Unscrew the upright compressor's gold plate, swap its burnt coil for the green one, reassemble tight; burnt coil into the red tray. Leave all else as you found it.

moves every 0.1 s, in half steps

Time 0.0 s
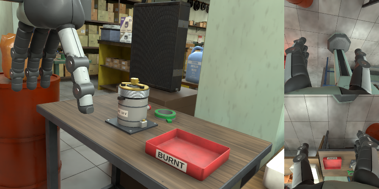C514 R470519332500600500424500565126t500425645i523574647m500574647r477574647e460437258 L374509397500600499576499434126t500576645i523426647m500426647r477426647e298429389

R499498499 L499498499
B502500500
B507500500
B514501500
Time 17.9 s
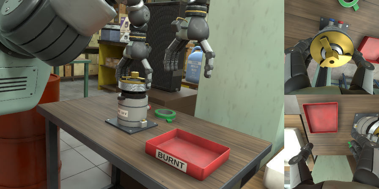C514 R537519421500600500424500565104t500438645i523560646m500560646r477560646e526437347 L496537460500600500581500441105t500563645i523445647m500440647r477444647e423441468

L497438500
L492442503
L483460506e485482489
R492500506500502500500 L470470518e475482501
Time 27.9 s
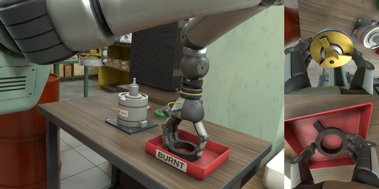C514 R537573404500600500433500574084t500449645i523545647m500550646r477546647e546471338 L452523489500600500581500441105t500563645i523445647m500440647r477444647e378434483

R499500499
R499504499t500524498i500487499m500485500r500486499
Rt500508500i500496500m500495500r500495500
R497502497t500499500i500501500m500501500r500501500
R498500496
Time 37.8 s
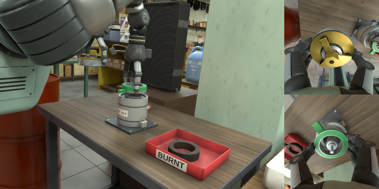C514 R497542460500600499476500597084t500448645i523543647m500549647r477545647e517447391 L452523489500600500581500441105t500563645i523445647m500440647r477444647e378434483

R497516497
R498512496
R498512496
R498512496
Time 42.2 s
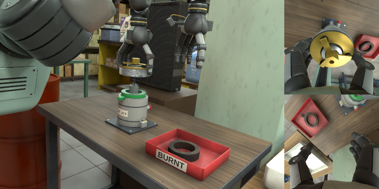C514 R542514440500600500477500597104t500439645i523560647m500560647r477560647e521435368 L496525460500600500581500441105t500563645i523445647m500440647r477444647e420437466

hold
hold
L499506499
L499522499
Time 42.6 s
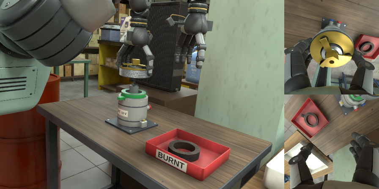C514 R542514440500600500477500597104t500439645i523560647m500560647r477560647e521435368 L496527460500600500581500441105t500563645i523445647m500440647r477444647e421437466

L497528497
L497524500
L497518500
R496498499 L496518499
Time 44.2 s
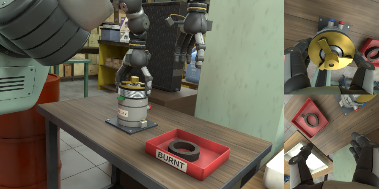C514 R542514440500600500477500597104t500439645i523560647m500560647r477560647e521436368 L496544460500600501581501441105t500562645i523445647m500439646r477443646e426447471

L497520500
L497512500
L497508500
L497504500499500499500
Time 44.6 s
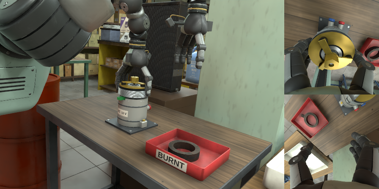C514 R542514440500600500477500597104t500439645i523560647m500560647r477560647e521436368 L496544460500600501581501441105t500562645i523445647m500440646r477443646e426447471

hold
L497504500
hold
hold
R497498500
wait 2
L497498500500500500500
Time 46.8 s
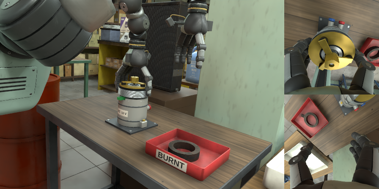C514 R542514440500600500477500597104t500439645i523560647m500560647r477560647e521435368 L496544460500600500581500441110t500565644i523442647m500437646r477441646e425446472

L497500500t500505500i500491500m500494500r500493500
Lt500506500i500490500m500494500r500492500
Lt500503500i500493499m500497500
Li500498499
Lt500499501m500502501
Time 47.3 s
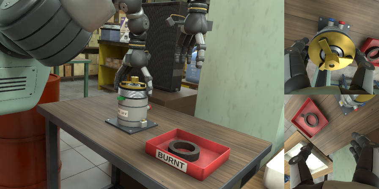C514 R542514440500600500477500597104t500439645i523560647m500560647r477560647e521435368 L496545460500600500581500441120t500570645i523433646m500432646r477433646e425447472

hold
hold
L497496500t500499500i500500501
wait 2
L496496499
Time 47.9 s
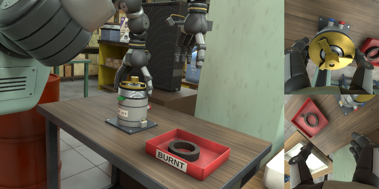C514 R542514440500600500477500597104t500439645i523560647m500560647r477560647e521435368 L496544460500600500581500441118t500569645i523433647m500433647r477433646e425446472

L496492499
L499482499
L497470500
L496454502
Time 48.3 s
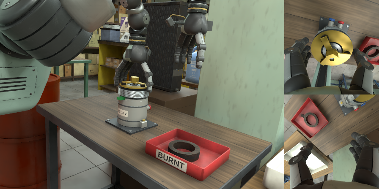C514 R542514440500600500477500597104t500439645i523560647m500560647r477560647e521435368 L496539460500600500581500441118t500569645i523433647m500433647r477433646e424445471

L495448509
L487460523
L479480538
L474496546
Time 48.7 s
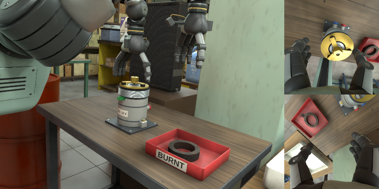C514 R542514440500600500477500597104t500439645i523560647m500560647r477560647e521435368 L493533466500600500581500441118t500569645i523433647m500433647r477433646e420441471

L477504544
L484514526
L492518506
L496512483
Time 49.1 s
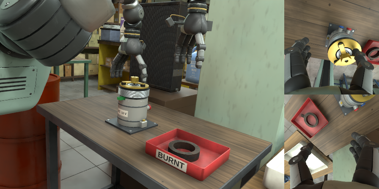C514 R542514440500600500477500597104t500439645i523560647m500560647r477560647e521435368 L491536471500600500581500441118t500569645i523433647m500433647r477433646e417442475

L496504469
L485500460
L471498460
L447498466
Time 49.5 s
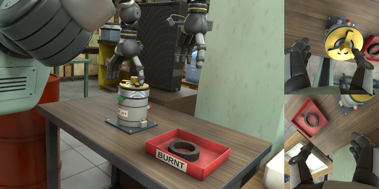C514 R542514440500600500477500597104t500439645i523560647m500560647r477560647e521435368 L487536463500600500581500441118t500569645i523433647m500433647r477433646e416441475

L428498483
L423498522
L438498559e442496528
L481500580
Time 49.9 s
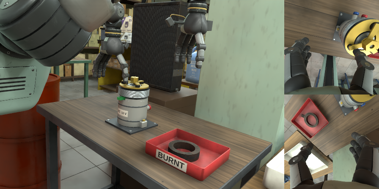C514 R542514440500600500477500597104t500439645i523560647m500560647r477560647e521435368 L473536470500600500581500441119t500570644i523433647m500433647r477433646e403439481

L529500578t500498501
L569502546
L585500499
L568500449
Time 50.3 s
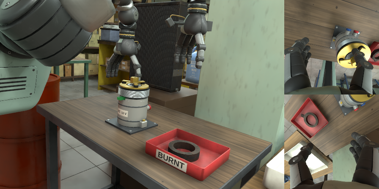C514 R542514441500600499477501597104t500439645i523560647m500560647r477560647e521435368 L488536476500600499581500441116t500567646i523433647m500433647r477433646e412442478

L532498418
L476498419
L435498441t500502500
L416498488
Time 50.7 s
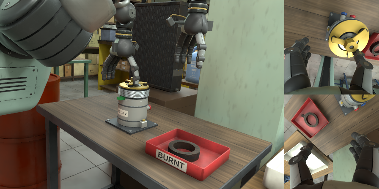C514 R542514440500600500477500597104t500439645i523560647m500560647r477560647e521435368 L482536462500600500581500441118t500569645i523433647m500433647r477433646e413441477

L419498535t500501500e431492531
L457500571
L500500584t500499500
L547500564
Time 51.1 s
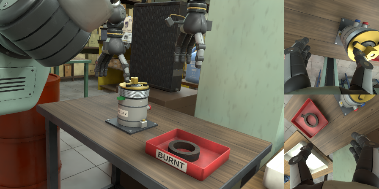C514 R542514440500600499477501597104t500439645i523560647m500560647r477560647e521436368 L476536477500600499581499441119t500570645i523433647m500433647r477433646e403441483

L578500528t500498500
L573500488
L553500462
L529498453t500501499
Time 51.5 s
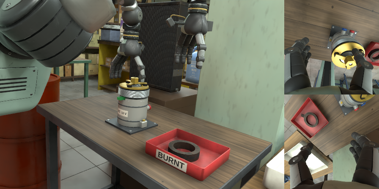C514 R542514440500600500477500597104t500439645i523560647m500560647r477560647e521436368 L490537474500600500581500441116t500567645i523433647m500433647r477433646e416444477

L508498461
L499498480t500502499
Lt500502499
Lt500502499
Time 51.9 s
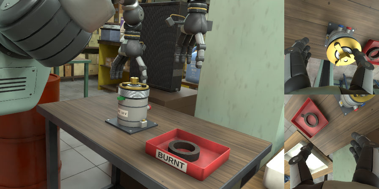C514 R542514440500600500477500597104t500439645i523560647m500560647r477560647e521436368 L491537470500600500581500441117t500568645i523433647m500433647r477433646e418444475

hold
Lt500502500
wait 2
L492498479500494500500
L483498460500486500500
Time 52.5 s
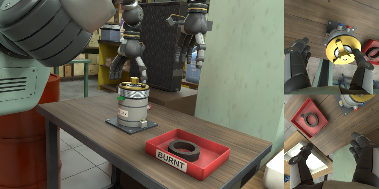C514 R542514440500600500477500597104t500439645i523560647m500560647r477560647e521436368 L490537467500600500583500444118t500569645i523433647m500433647r477433646e417444476

L465498449500484500500
L445498450500484500500
L426498471500484500500e452490526
L421498501500484500500
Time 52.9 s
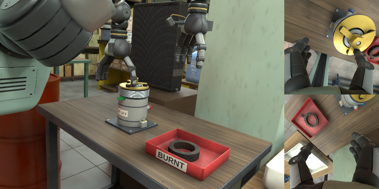C514 R542514440500600500477500597104t500439645i523560647m500560647r477560647e521435368 L478537460500600501589500455120t500571644i523433647m500433647r477433646e410442479

L436500534500484500500t500498501
L460500556500484500500
L496500564499482501500t500497501
L529500554499482501500t500497501
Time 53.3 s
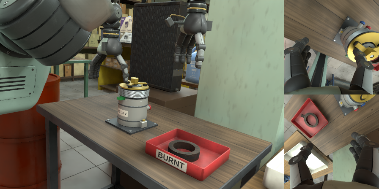C514 R542514440500600500477500597104t500439645i523560647m500560647r477560647e521435368 L473537471500600500595500467118t500569645i523433647m500433647r477433646e401443485

L557500530500482500500
L569500498501484499500
L562498462503484500500t500499500
L547498434501484499500
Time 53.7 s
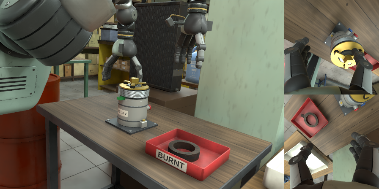C514 R542514440500600499477500597104t500439645i523560647m500560647r477560647e521435368 L486537468500600500598500480115t500566646i523433647m500433647r477433646e413445481

L516498417501484499500t500501500
L481498417500484500500t500502499e507496490
L449498434499484499500t500503499
L429498462499484499500
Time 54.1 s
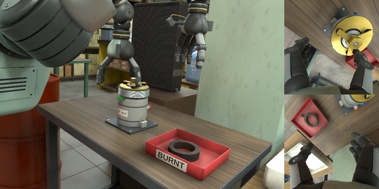C514 R542514440500600500477500597104t500439645i523560647m500560647r477560647e521436368 L481537453500600501600500492118t500569645i523433647m500433647r477433646e414445479

L425498499499484499500
L435500530499484501500
L463500553499484501500
L493500561500482500500
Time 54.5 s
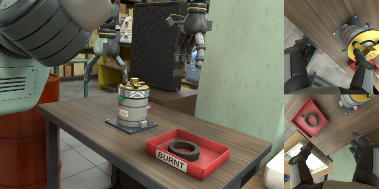C514 R542514440500600500477500597104t500439645i523560647m500560647r477560647e521436368 L470537460500600500600500505119t500570644i523433647m500433647r477433646e403446486

L522500550501482501500t500498501
L540500534501482501500
L545500514500484500500
L538500497500484500500e536500481
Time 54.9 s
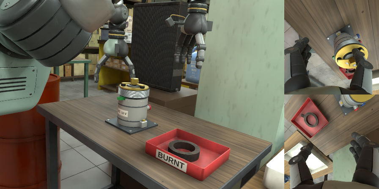C514 R542514440500600500477500597104t500439645i523560647m500560647r477560647e521436368 L478537466500600500598500518116t500567646i523433647m500433647r477433646e407448486

L531498487500482500500e534490474
L526498483501484499500t500501499e527486473
L522502485501490499500e523494481
L516506488t500502499
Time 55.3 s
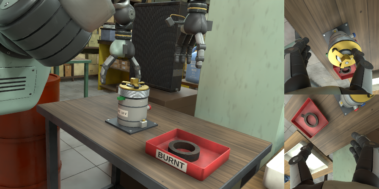C514 R542514440500600500477500597104t500439645i523560647m500560647r477560647e521435368 L484537464500600500596500528114t500565646i523433647m500433647r477433646e413445481

L514506488
L512504487t500505499
L513502485
L512502484t500507498
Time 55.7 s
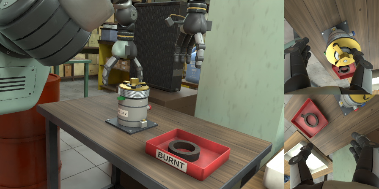C514 R542514441500600499477501597104t500439645i523560647m500560647r477560647e521435368 L486538462500600501596499529113t500564646i523433647m500433647r477433646e415446479

L509502484t500508498
L508502485t500509497
L506502487t500510497
Lt500511497
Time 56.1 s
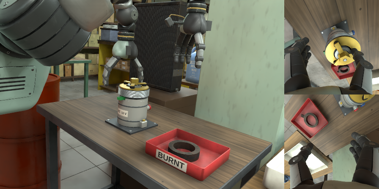C514 R542514441500600499477501597104t500439645i523560647m500560647r477560647e521436368 L486538461500600501595499530113t500564646i523433647m500433647r477433646e416446479

Lt500512497
Lt500513496
Lt500513496
Lt500513496
Lt500514495
Lt500515495
hold
L511502485t500516494
L513502482t500516494
L513502480t500517494
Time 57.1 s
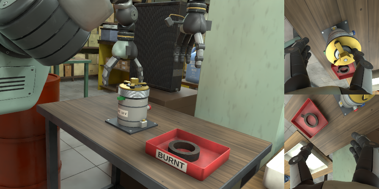C514 R541514441500600499477501597104t500439645i523560647m500560647r477560647e521436368 L486538461500600501595500531115t500566646i523433647m500433647r477433646e417446478

L515500478
L515500478t500518493
Lt500518493
hold
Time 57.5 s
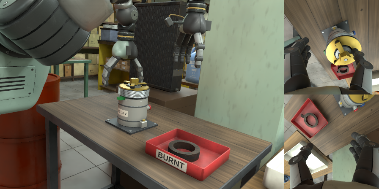C514 R541514441500600499477501597104t500439645i523560647m500560647r477560647e521436368 L486538461500600501595500533115t500566646i523433647m500433647r477433646e417446478

Lt500519493
hold
Lt500520492
hold
L512498490t500520492
L506496500
L500494506t500521491
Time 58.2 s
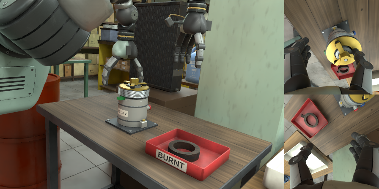C514 R542514440500600499477501597104t500439645i523560647m500560647r477560647e521436368 L486538461499600501595500531118t500569645i523433647m500433647r477433646e417446479

L495490509
L496478507
L494466503t500502499
L494446500t500488505
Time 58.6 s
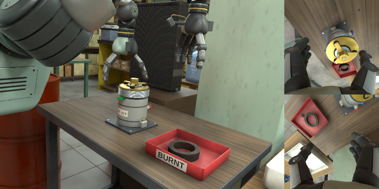C514 R543514440500600500477500597104t500439645i523560647m500560647r477560647e521435368 L486534462500600500596500527126t500585638i523433647m500433647r477433646e414444479

L489430501t500484507e482462475
L469424504e458446472
L445428510t500492503e440450483
L435444511e436468499
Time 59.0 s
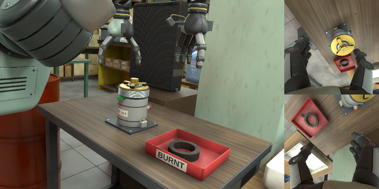C514 R542514440500600500477500597104t500439645i523560647m500560647r477560647e521435368 L479518464500600500596500527120t500571644i523433647m500433647r477433646e404433474

L437460513
L451472509
L468482506e471486496
L483490501e487488491
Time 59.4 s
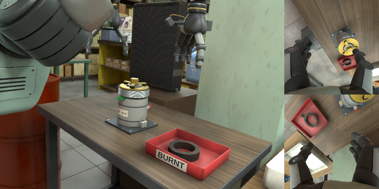C514 R542514440500600499477501597104t500439645i523560647m500560647r477560647e521436368 L468512466500600500596500527118t500569645i523433647m500433647r477433646e393430475

hold
hold
hold
hold
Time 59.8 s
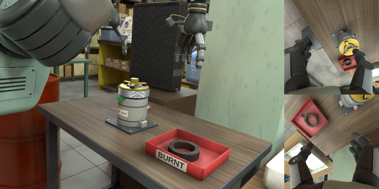C514 R542514440500600500477500597104t500439645i523560647m500560647r477560647e521436368 L468511466500600500596500527118t500569645i523433647m500433647r477433646e392429474

hold
hold
hold
L499500499
